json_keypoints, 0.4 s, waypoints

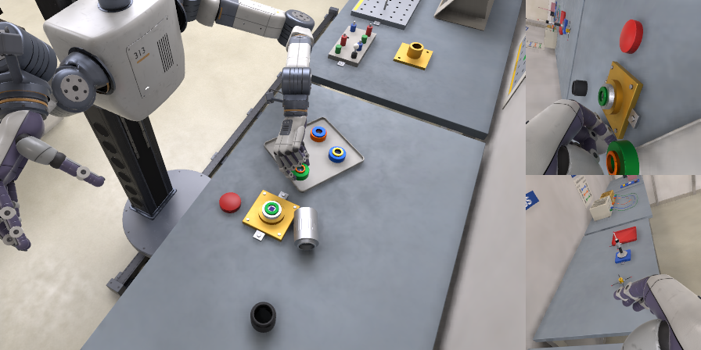R 396 -483 411, 81 -12 -57, -20 -98 -7, 96, tips 15 -12 123, 21 106 124, 4 106 125, -13 107 122, -28 104 102. L 557 -15 57, 56 -10 -82, 18 98 0, 27, tips 15 -17 124, 15 -74 125, 6 -44 67, -9 -40 59, -21 -40 54. Base. Camera 758 -588 842, -28 52 -80, 88 47 0
{"right": {"points": [298.9, -468.7, 479.5, 407.7, -426.7, 415.1, 385.0, -540.1, 407.1], "thumb": [14.9, -12.0, 123.1], "index": [21.1, 105.6, 124.2], "middle": [3.9, 106.3, 125.3], "ring": [-12.6, 106.7, 121.6], "little": [-28.1, 104.4, 102.2]}, "left": {"points": [489.7, -2.5, 156.2, 560.8, 7.9, 57.3, 552.3, -37.9, 57.4], "thumb": [15.2, -17.4, 124.4], "index": [15.2, -74.4, 125.3], "middle": [6.1, -43.6, 67.1], "ring": [-9.4, -40.0, 59.3], "little": [-21.1, -39.6, 53.9]}, "base": [0.0, 0.0, 0.000]}

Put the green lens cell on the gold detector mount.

{"right": {"points": [299.1, -469.3, 479.2, 407.9, -427.1, 414.9, 385.3, -540.6, 406.8]}, "left": {"points": [479.9, -90.2, 175.4, 549.1, -100.2, 76.5, 537.2, -130.1, 76.5], "thumb": [16.0, -32.1, 122.0], "index": [16.7, -59.6, 122.5], "middle": [6.1, -44.1, 63.6], "ring": [-10.0, -41.4, 56.7], "little": [-21.2, -40.6, 52.1]}, "base": [0.0, -0.2, 0.000]}
